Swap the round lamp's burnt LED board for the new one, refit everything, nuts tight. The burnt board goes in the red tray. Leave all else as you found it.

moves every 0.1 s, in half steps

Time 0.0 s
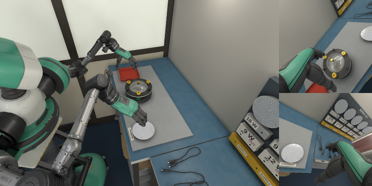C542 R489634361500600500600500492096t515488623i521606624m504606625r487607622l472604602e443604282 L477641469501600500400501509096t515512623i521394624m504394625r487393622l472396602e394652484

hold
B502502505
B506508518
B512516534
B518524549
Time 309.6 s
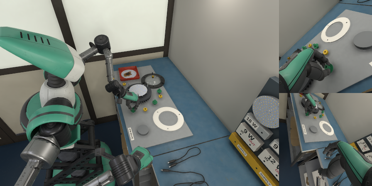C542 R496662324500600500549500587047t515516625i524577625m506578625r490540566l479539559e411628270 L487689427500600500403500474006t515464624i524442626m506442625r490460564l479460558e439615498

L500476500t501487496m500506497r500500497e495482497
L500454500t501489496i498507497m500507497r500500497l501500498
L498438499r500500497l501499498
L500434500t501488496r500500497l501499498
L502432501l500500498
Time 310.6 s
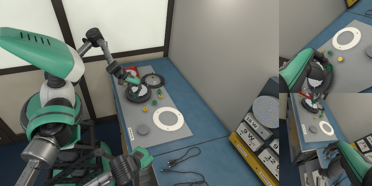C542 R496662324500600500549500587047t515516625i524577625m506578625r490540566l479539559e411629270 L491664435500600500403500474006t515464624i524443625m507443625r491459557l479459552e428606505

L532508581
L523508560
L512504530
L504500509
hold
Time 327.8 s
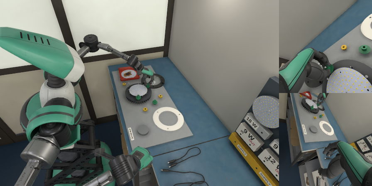C542 R496662324500600500549500587047t515516625i524577625m506578625r490540566l479539559e411629270 L513680478500600500404500474006t515465624i524445626m507444625r490458556l478458551e417621516

L500518500
L498520499
L498520499
L500518500
L500522500
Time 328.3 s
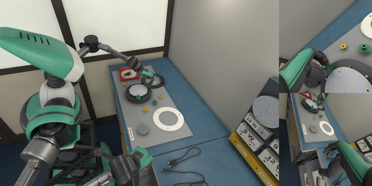C542 R496662324500600500549500587047t515516625i524577625m506578625r490540566l479539559e411629270 L513682478500600500404500473006t515466624i524445625m506444625r490458556l478458551e417621516

L500524500t501486495m499505498r500499500
L500526500t501487496m499506498
L499526502
L499526502
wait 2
L503502502500500500500
hold
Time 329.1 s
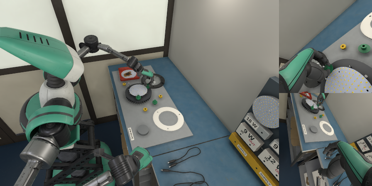C542 R496662324500600500549500587047t515516625i524577625m506578625r490540566l479539559e411629270 L513682478500600500404500473006t514466624i524445625m506444625r490457556l478458551e417622516

hold
hold
hold
L500500500
hold
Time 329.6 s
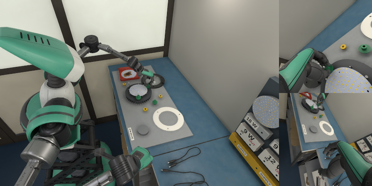C542 R496662324500600500549500587047t515516625i524577625m506578625r490540566l479539559e411629270 L514682478501600500404501473006t515466624i524446625m505445625r490457556l478458551e417622516

hold
hold
L500500500
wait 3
Lt501487496
Lt501494498i499502499m500502499
Lt500501500i500499500m500499500
Lt500501500i500499500
Lt500502500i500499500m500498500
Lt500502500i500498500m500498500
Lt500504500i500496500m500496500
Lt500508500i500489500m500490500r500502503l500501504
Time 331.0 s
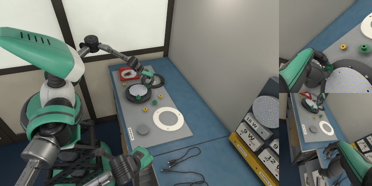C542 R496662324500600500549500587047t515516625i524577625m506578625r490540566l479539559e411629270 L514682478501600500404501473015t514471625i524441625m506440625r490457556l478459551e417622516

Lt500508500i500488500m500488500r500503504l500501503
Lt501505500r500502506l501502505
Lm501496500l500500503
Ll500500503
Lr500500502l500500503
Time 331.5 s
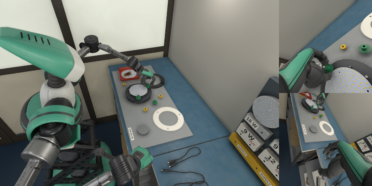C542 R496662324500600500549500587047t515516625i524577625m506578625r490540566l479539559e411629270 L514682478501600500404501474032t515477625i524430626m506430625r490460563l478460557e417622516

L500492500r500500502l500500502
L497484501499500502500r500500502
L497464501r500500502l501500501
L499446497
L507446476
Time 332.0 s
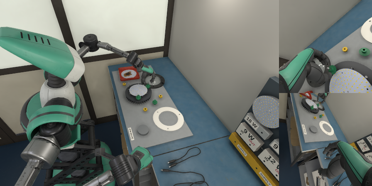C542 R496662324500600500549500587047t515516625i524577625m506578625r490540566l479539559e411629270 L513673478500600500404500473032t515477625i524430626m506430625r490460566l479460559e416620516

L516460449l500501501
L525478422e554476467
L531492403e569476453
L532498394e573484446
L532500394e572490440
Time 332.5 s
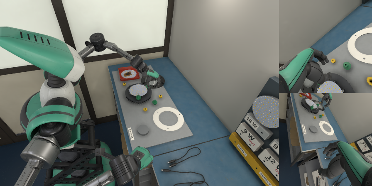C542 R496662324500600500549500587047t515516625i524577625m506578625r490540566l479539559e411628270 L521669454500600500404500474032t515477625i524430626m506430625r490460566l479461560e431614506

L523520416e557500450
L516540449
L509552477
L501552494
L498536499501502498500
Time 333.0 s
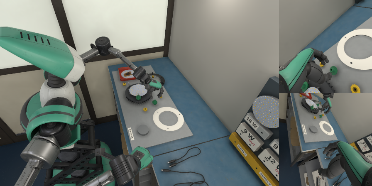C542 R496662324500600500549500587047t515516625i524577625m506578625r490540566l479539559e411628270 L524680444499600500404499474032t515477625i524430626m506430625r490460566l479461560e440618498

hold
hold
hold
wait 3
L501500503
hold
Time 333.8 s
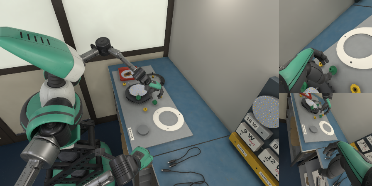C542 R496662324500600500549500587047t515516625i524577625m506578625r490540566l479539559e411628270 L524681444500600500403500474032t515477625i524430626m506430625r490460566l479461560e440619498

hold
hold
L498512499
L498522499
L498526499
L500522500e504504498
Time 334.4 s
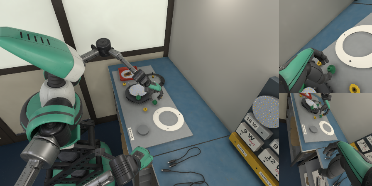C542 R496662324500600500549500587047t515516625i524577625m506578625r490540566l479539559e411628270 L524685444500600500403500474032t515477625i524430626m506430625r490460566l479461560e441620498

L499520502e505502496
L499518502
L500512500
hold
hold
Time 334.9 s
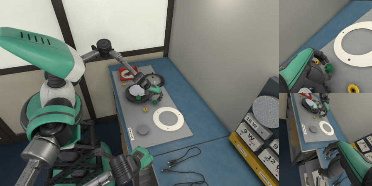C542 R496662324500600500549500587047t515516625i524577625m506578625r490540566l479539559e411629270 L524689444500600500403500474032t515477625i524430626m506430625r490460566l479461560e441621498

hold
Lt500494500i500506500m500505500
hold
Lt500495500i500506500m500506500
Lt500495500i500506500m500506500
Lt500496500i500506500m500506500
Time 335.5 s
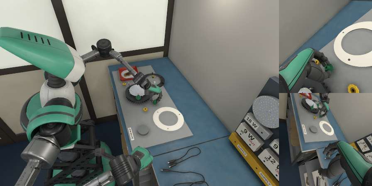C542 R496662324500600500549500587047t515516625i524577625m506578625r490540566l479539559e411629270 L524689444500600500403500474017t515470625i524439626m506438626r490460566l479461560e441621498

Lt500495500i500506500m500506500
Lt500495500i500506500m500506500
Lt500495500i500506500m500506500
Lt499500499i499507499m500501499
Lt500494498i499503499m500503498l500500499
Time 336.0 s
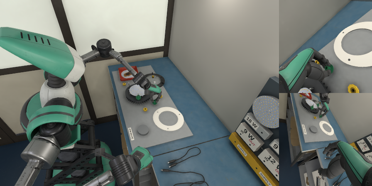C542 R496662324500600500549500587047t515516625i524577625m506578625r490540566l479539559e411629270 L524689444500600500403500474009t515468625i524446626m507443626r490460566l479461560e441621498

Lt501488496i498503498m499504497r500500498l501500498
Lr500500497l501500497
L500486500i499504498r500500497
L500462500t501491497m500505498r500500497l501500497
L500440500r500500497
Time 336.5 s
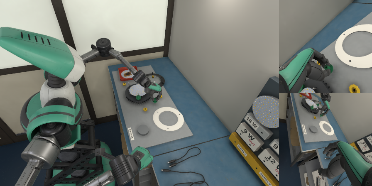C542 R496662324500600500549500587047t515516625i524577625m506578625r490540566l479539559e411629270 L524684444500600500403500474007t515465624i524444626m506443625r490460562l479461556e441620498

L498430499r500500497l501500498
L498426499r500500497l500500498e491466499
L499426502e489462498
L485436514r500499497l500499498e480474511
L458456533e459486534
